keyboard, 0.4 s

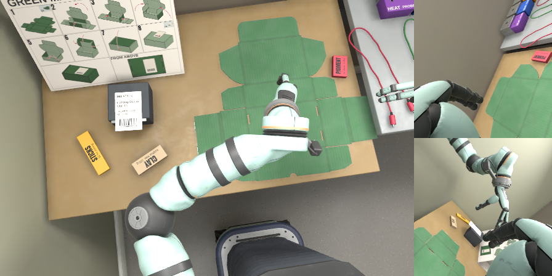R 426 709 233, -37 93 -3, -92 -38 -7, 81, tips 13 -10 103, 18 89 104, 3 90 105. L 158 720 224, -7 99 10, -29 7 -95, 81, tips 13 10 103, 18 -89 104, 3 -90 105. Base. Camera 1810, 0 98 20, 100 0 0

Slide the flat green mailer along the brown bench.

L> d41 f114 s1 k3 e2 l3
